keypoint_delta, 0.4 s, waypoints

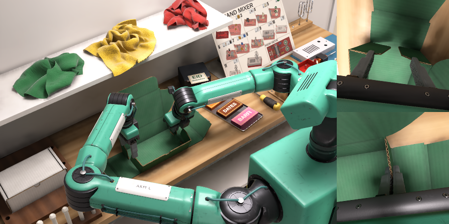R -51 1169 1237, -22 93 31, 82 0 58, 3. L -214 1127 1098, 1 100 -2, -56 2 83, 70. Base. Camera 1211, -4 66 75, 100 6 0

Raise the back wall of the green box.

R499502501496500496504500501 L498516502494499507500502500 B500500500
